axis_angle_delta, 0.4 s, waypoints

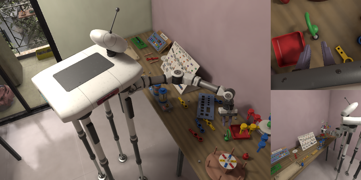R 620 -575 101, -28 -31 -91, -73 69 -1, 26. Base. Camera -323 -890 1334, 41 58 -70, 76 -65 -10

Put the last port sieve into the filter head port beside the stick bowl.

position: -1.7 -2.3 -7.4; rotation: 0.07 -0.07 0.99 0.6
base: 0.0 0.0 0.0
